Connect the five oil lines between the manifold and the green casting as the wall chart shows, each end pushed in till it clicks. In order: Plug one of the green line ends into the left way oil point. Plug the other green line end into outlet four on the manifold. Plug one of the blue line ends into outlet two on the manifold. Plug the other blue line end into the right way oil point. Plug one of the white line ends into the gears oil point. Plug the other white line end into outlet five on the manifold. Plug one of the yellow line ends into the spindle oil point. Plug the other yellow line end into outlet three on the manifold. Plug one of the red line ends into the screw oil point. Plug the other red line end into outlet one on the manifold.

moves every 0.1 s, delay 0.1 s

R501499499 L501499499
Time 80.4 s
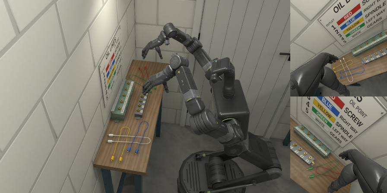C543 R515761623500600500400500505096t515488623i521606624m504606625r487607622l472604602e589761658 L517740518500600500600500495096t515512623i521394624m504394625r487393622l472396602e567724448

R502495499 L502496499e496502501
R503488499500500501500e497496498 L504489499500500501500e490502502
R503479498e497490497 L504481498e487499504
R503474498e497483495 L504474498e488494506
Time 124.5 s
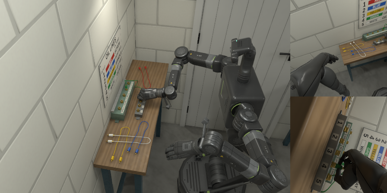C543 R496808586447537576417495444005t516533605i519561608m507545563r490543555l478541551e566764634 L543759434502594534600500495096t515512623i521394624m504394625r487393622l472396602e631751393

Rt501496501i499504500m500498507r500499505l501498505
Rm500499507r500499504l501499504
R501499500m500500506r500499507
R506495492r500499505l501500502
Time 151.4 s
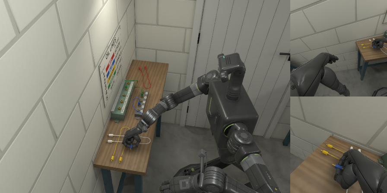C543 R483816482498592461401503512000t518535606i519558607m507543564r490541557l478541552e541804562 L535759391498594534600500507096t515512623i521394624m504394625r487393622l472396602e627751361

Rr499501499
Rm500502499
hold
hold
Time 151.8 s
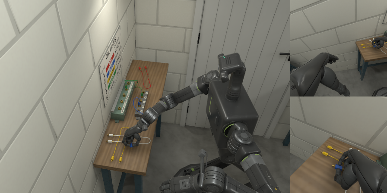C543 R483815482498592461401503512002t517534606i519558607m507545562r490542556l478542551e541804562 L535759391498594534600500507096t515512623i521394624m504394625r487393622l472396602e627751361

hold
hold
Rt502511494i501492496r500501500e507509490
Re515519478
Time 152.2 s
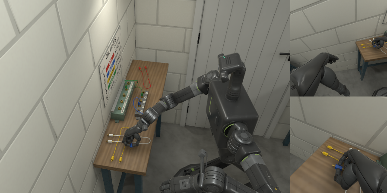C543 R483815482498592461401503512002t517534606i519558607m507546562r490542556l478542551e542805561 L535758391498594534600500507096t515512623i521394624m504394625r487393622l472396602e627751361

Rt502510495i501493497e520523471
Rt502511494i501492496e521521469
Rt502510495i501493497e521518467
Re521515466
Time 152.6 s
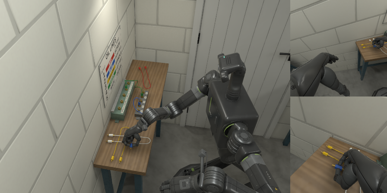C543 R483815481499592460401504512002t518534606i519558607m507546562r490543556l478542551e550814549 L535759391498594534600500507096t515512623i521394624m504394625r487393622l472396602e627751361

R500491502
R500477503501500501500e488490499
R499464512503497504500e472478523
R498458525507492507500e466470542
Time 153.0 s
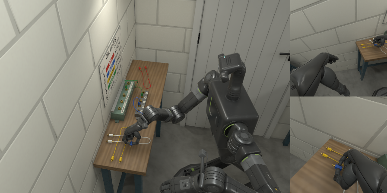C543 R483807483497593462401501511003t518534606i518558607m507546562r490543556l478542551e548812548 L535759391497594534600500507096t515512623i521394624m504394625r487393622l472396602e627751361

R498461540511488511500t501512494i501491496e471467557
R499469551514485514500t502513493i502490495e485474562
R500476556515483516500t502515491i503488493
R500478557516482516500t501510494i501492496r500501499
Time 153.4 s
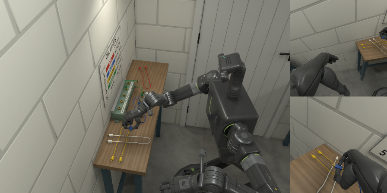C543 R482794503484596479402481488002t519535606i519558607m507546562r490543556l478542551e541801572 L535759391498594534600500507096t515512623i521394624m504394625r487393622l472396602e627751361

R499479557516482516500t501509495i501493497
R499481558517481517500i500493497
R499484559517481517500
R499485560516482517500t501510495i501492496
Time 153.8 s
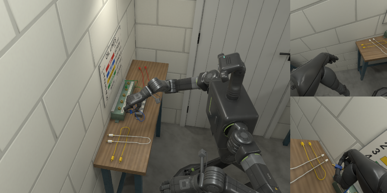C543 R480786528464593495417466457002t519534606i518558607m507546562r490544555l478542550e549795597 L535759391498594534600500507096t515512623i521394624m504394625r487393622l472396602e628751361

R499488561516482517500
R499491561517481517500t501512494i502490495
R499494562517481518500t501514492i502488493
R498497563517481518500t502516491i503487492
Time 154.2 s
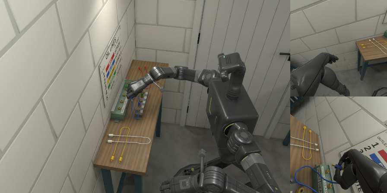C543 R479781557439579504446462425002t519535606i518558607m507546562r490544555l478542550e570783621 L535758391497594534600500507096t515512623i521394624m504394625r487393622l472396602e628751361

R498499555515483516500t502518490i503485491
R498499544512486513500t502516491i503487493
R498501536510489511500t501511494i502491496
R498501533509490510500t500508496i501493497
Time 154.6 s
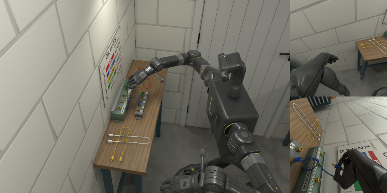C543 R478781576424565504469469410001t519536606i518558608m507546562r490544555l478542550e587765633 L535758391497594534600500507096t515512623i521394624m504394625r487393622l472396602e628751361

R498502531509491509500i502492496e516475506
R498501526508492507500e510485503
R498502524507492507500e509506501
R498501524507492507500e506525498
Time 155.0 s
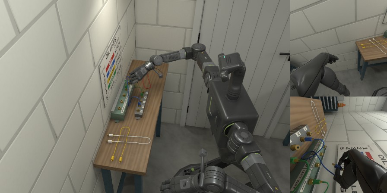C543 R477781587417556501483476404001t519535606i519558608m507546562r490544555l478542550e592759634 L535758391497594534600500507096t515512623i521394624m504394625r487393622l472396602e628751361

R499503525507493507500e505535496
R498503535510490510500
R498510548513486513500
R498518543511487512500t501509495i501491494
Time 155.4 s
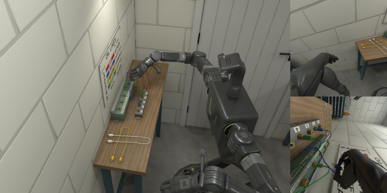C543 R477783603410542494501489401001t519536606i519558608m507546562r490544555l478542550e593777631 L535758391497594534600500507096t515512623i521394624m504394625r487393622l472396602e627751361

R498527527508492508500t501511494i502489493m500499501
R498528511505496503500t501512493i502488492
R499525503t500507496i500492495e500511495
R499516500e501506497
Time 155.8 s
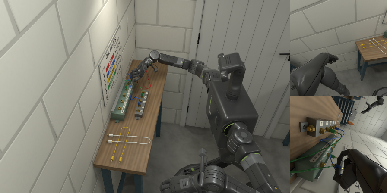C543 R476794608408539491507495400001t518535606i522558608m507545563r490544555l478542550e591786627 L535758391497594534600500507096t515512623i521394624m504394625r487393622l472396602e627751361

R499508500e501502499
Rt502508496
hold
hold
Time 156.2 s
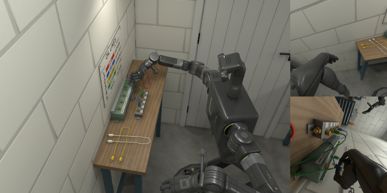C543 R476795608408539492507495400002t519535606i519558607m507545563r490544555l478542550e591786627 L535758391497594534600500507096t515512623i521394624m504394625r487393622l472396602e627751361

hold
hold
R499500499
R499500498
hold
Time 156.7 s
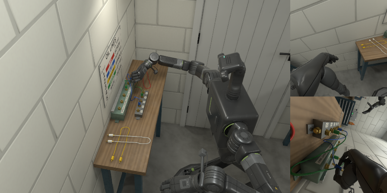C543 R476796608408539492507495400002t519534606i519558607m507545563r490544555l478542550e591786627 L535758391497594534600500507096t515512623i521394624m504394625r487393622l472396602e627751361

hold
R499500500
hold
Rt501507497i501494497
Rt501505497i501495497
Ri500496498
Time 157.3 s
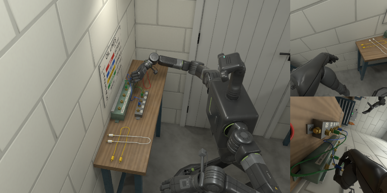C543 R476796608408539492507495400002t519534606i519558607m507545563r490544555l478542550e591786627 L535758391497594534600500507096t515512623i521394624m504394625r487393622l472396602e627751361

Rt500504498
Ri500497498
hold
Rr500499501
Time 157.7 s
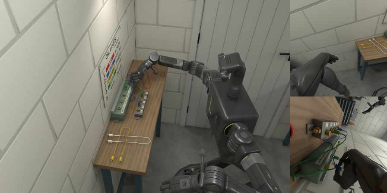C543 R476796608408539492507495400002t519534606i518558607m507545563r490543556l478542550e591786627 L535758391497594534600500507096t515512623i521394624m504394625r487393622l472396602e627751361

Rl500500501
Rt500503499
Rm500500501
hold
hold
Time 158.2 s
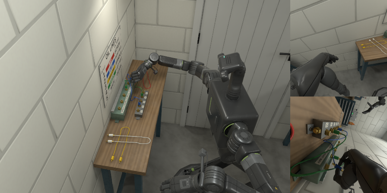C543 R476796608408539492507495400002t519534606i518558607m507545564r490543556l478542551e591786627 L535758391497594534600500507096t515512623i521394624m504394625r487393622l472396602e627751361

R498501500502500504500t501504498r500500501l501499501
R496502501505500507500t501507497i501494497
R494502501506500507500r500500499l501500500
R492501502506500506500t500508497i501493497m500500499
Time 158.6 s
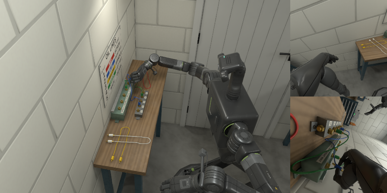C543 R475796608406532493507501400002t519534606i518558607m507545564r490543557l478541552e591789626 L535758391497594534600500507096t515512623i521394624m504394625r487393622l472396602e627751361

R492501502505500505500
R492500502503500504500
R495499502502500503500t501508496
R498500501
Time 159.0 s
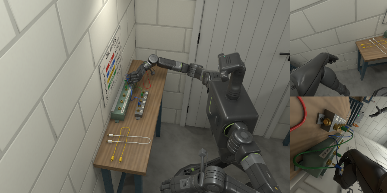C543 R472796609404527495507507400002t519535607i518558608m507545563r490543556l478542551e589790624 L535758391497594534600500507096t515512623i521394624m504394625r487393622l472396602e627751361

hold
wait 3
R499502500499500500500
R499504499498499500500
R499505499
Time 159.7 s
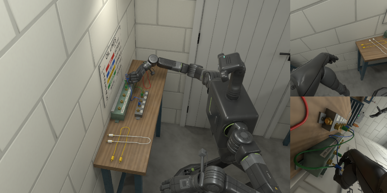C543 R472797609404526495507506400002t519535607i518558608m507545563r490543556l478542551e589791624 L535758391497594534600500507096t515512623i521394624m504394625r487393622l472396602e627751361

R499504499
R500503500t501509495i502491495
Rt501511494i502490494
Rt501512493i502488493
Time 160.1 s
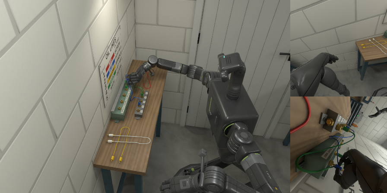C543 R472798609404526494508505400002t518535607i518558608m507545563r490543556l478542551e589792623 L535758391497594534600500507096t515512623i521394624m504394625r487393622l472396602e628751361

Rt502514492i503487492
Rt502516491i503485491
Rt502517490i504484490
hold
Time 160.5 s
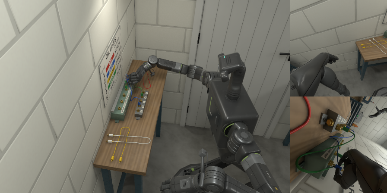C543 R472798609404526494508505400001t518535607i518558608m507545563r490543556l478542551e589792623 L535758391497594534600500507096t515512623i521394624m504394625r487393622l472396602e628751361

R500502500l500500499
hold
R500503500
R500504500
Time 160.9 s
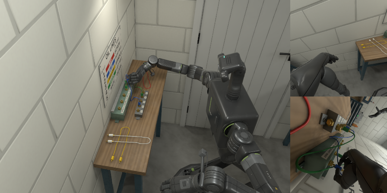C543 R472798609404526494508505400001t518535607i518558608m507545563r490542556l478542551e589792623 L535758391497594534600500507096t515512623i521394624m504394625r487393622l472396602e627751361

R500505500
R500506500
R500507500
R500507500
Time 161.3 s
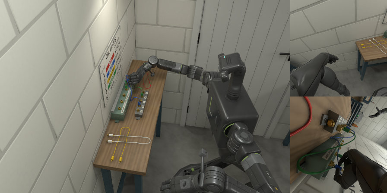C543 R472798609404526494508505400001t518535607i518558608m507545563r490542556l478542550e589793623 L535758391497594534600500507096t515512623i521394624m504394625r487393622l472396602e627751361

hold
hold
hold
R499503500t502509495i502491495
R499500500t500500501i500499500e501495503
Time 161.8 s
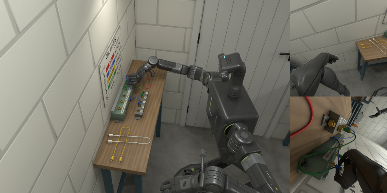C543 R472799608404526494508505400001t517535607i518558608m507545563r490542556l478542550e589793623 L535758391497594534600500507096t515512623i521394624m504394625r487393622l472396602e627751361

R498496500497500497500t500499500i500501500
R497492500495500495500t500498500i500502500
R496488500494500494500t500497500i500503500
R496488500494500494500t500496501i500503500
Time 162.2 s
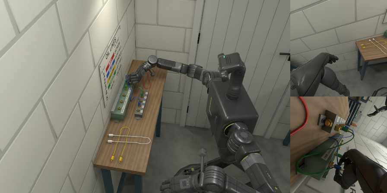C543 R471796609405531492508499400005t517533607i518560608m507545563r490542556l478542550e588789625 L535758391497594534600500507096t515512623i521394624m504394625r487393622l472396602e627751361

R497492500t500497500i499503500
R499496501498500499500t500499499m500499504r500500503l501498502
Rm500498507r500499504l501498505
Rm500499508r500498507l500499504
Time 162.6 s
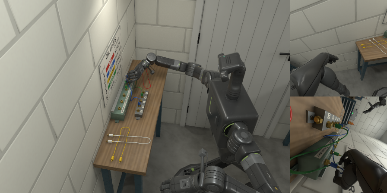C543 R471794609406534491508495400008t517530607i518563608m507544565r490542557l479540552e586788625 L535758391497594534600500507096t515512623i521394624m504394625r487393622l472396602e628751361

Rm500500506l500499506
Rm500501504r500500504
Rt500503500i500497500m500501503r500500504l501500504
Rt500505500i501495500
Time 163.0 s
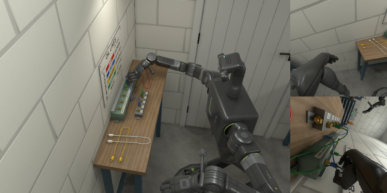C543 R471794609406534491508495400007t518531607i518563608m507544573r490541565l479539559e586788625 L535758391497594534600500507096t515512623i521394624m504394625r487393622l472396602e628751361

Ri501495500
Ri501495500
Ri500495500
Rt500501500i500495500
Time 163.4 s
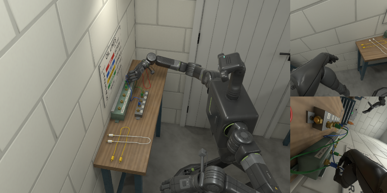C543 R471794609406534491508495400000t518535607i519556608m507544574r490541566l479539560e586788625 L535758391497594534600500507096t515512623i521394624m504394625r487393622l472396602e627751361

Rt500502500i501495500
Rt500503500i500500499
Rt501503498i501495497m500500499r500500499l500500499
R499500500t501508495i502490494m500500497r500500497l500500497
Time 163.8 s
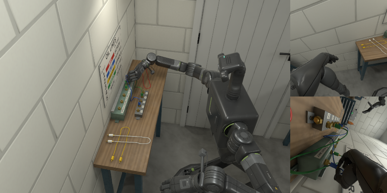C543 R471794609406534491508495400000t517536607i519555608m507544574r490541566l479539560e586788625 L535758391497594534600500507096t515512623i521394624m504394625r487393622l472396602e628751361

Rt501511493i502487493
R500502500m500500497r500500497l501500497
R500504500i502489493m500500497r500500497l501501498
R500508501t501511494m500500497r500500497l501501498
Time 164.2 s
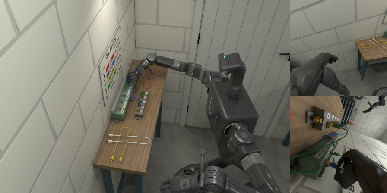C543 R471794608406533491508495400000t518537606i520553608m507544570r490540562l479540556e586788625 L535758391497594534600500507096t515512623i521394624m504394625r487393622l472396602e628751361

R499512501m500500497r500500497l500500498
R498515501m500500497r500500497l500500498
R498518501
R498517501m500500497r500501497l500501498
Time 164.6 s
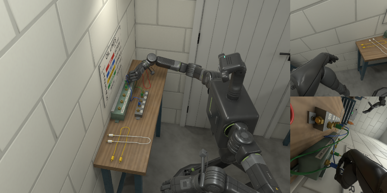C543 R471796608406533491508495400000t517537606i519553607m507544567r490540559l479540554e586790624 L536758391497594534600500507096t515512623i521394624m504394625r487393622l472396602e628751361

R497516501
R498516501
R499517502m500501498r499501499l500501499
hold
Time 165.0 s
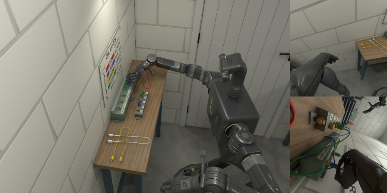C543 R471796608406532491508495400000t517538605i519553607m507544564r490541557l479541552e586790624 L536759391497594534600500507096t515512623i521394624m504394625r487393622l472396602e627751361

R499518503
R498519504
R497518503
R498512502
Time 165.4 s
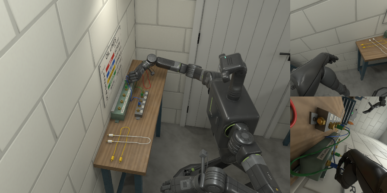C543 R471796608406532491508495400000t517538605i519554607m507545563r490542556l478542551e586790624 L536759391497594535600500507096t515512623i521394624m504394625r487393622l472396602e627751361

R499506502
R499503501
R500501501
R500500501
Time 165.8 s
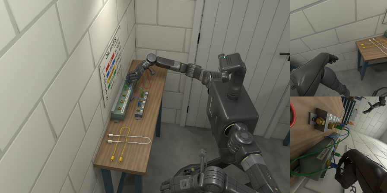C543 R471796608406534491508495400000t517538605i519553607m507545563r490542556l478542551e586790624 L535759391498594534600500507096t515512623i521394624m504394625r487393622l472396602e627751361

Re501496502
R499501501
hold
Rr500501499
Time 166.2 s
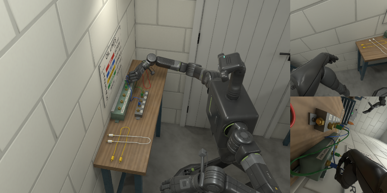C543 R471796608406534491508495400000t517538606i519553608m507545563r490542556l478542551e587789625 L535758391497594534600500507096t515512623i521394624m504394625r487393622l472396602e628751361

Rt501506496i501493496m500499503r500500501l501499501
Rt501498499i499503499m500498507r500499504l501497503
Rt501492502i499510500m499499507r500498509l501498507
Rt501491503i499511501r500499507
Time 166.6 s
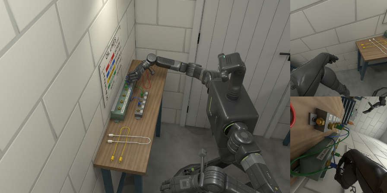C543 R471796609406534491508495400000t517536605i519557607m507543569r490541561l479539555e587789625 L535758391497594534600500507096t515512623i521394624m504394625r487393622l472396602e628751361

Rt500492502i499508501m500500502l500500504
Rt500498499m500500502r500500502
Ri499500500m500500504l500500501
Ri500499500
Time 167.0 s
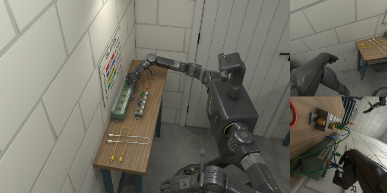C543 R471796609406534491508495400010t518529606i517565608m506543572r490540565l479539559e587789625 L535758391497594534600500507096t515512623i521394624m504394625r487393622l472396602e628751361

R499502499
R499506499
R499508500
R499508500
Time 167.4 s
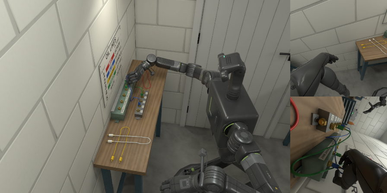C543 R471798609406534491508495400009t518529606i518564608m506543574r490540566l479539559e587790624 L535758391497594534600500507096t515512623i521394624m504394625r487393622l472396602e628751361

R499505500
R499502500
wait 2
Rt500505500i501495500
hold
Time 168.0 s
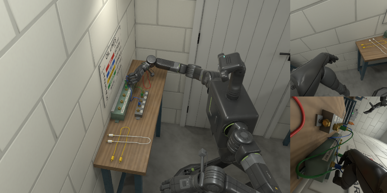C543 R471800609406534491508495400009t518530606i518564608m506543574r490540566l479539559e586791624 L535758391497594534600500507096t515512623i521394624m504394625r487393622l472396602e628751361

Ri501495499
Rt500497500i500494499
Rt500502498i500494497
Rt501513493i502486491m500500497r500500498l500500498
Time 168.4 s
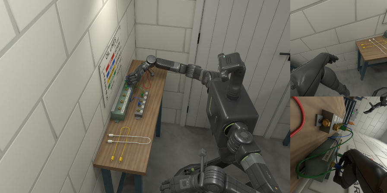C543 R471800608406534491508495400004t518532606i518559608m506543574r490540566l479539559e586791624 L535758391497594534600500507096t515512623i521394624m504394625r487393622l472396602e628751361

Rt503523487i505479485r500500497
Rt503524486i503477483m500500497l501500497
R501503501m500500497r500500497
R500505501i504477483m500500497r500500497l501501498
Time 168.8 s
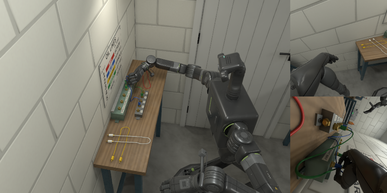C543 R470800609406534491508495400000t517536604i519558608m506544570r490540562l479539556e586791623 L535758391498594534600500507096t515512623i521394624m504394625r487393622l472396602e628751361

R500507502t504522486m500500497l501501498
R500508502m500500497r500500497l500500498
R499509501m500500497l500500498
R499510501
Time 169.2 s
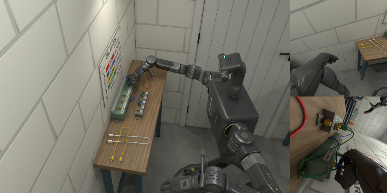C543 R470800609406533491508495400000t516537604i518558608m506544566r490540559l479540554e586791623 L535758391497594534600500507096t515512623i521394624m504394625r487393622l472396602e628751361

R499511501t505522487i506476483m500500497r500501498l500501498
R500511501
R501511501
R500512502i506475482m500501499r500501499l500501499
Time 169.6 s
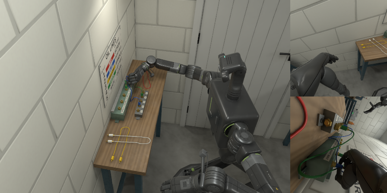C543 R470800609406533491508494400000t515537604i518558608m506544563r490541557l478541552e586792623 L535759391497594534600500507096t515512623i521394624m504394625r487393622l472396602e628751361

R500512503
R499513503
R499510502i506475481r499501499
R500505500
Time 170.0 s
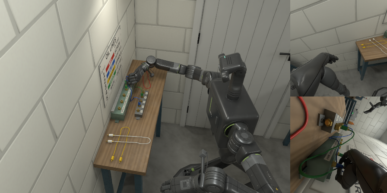C543 R470800609406533491508494400000t515538604i518558609m506545563r490542556l478542551e585792623 L535759391497594534600500507096t515512623i521394624m504394625r487393622l472396602e628751361

R501500499
R501498499
R501497499
R501497499
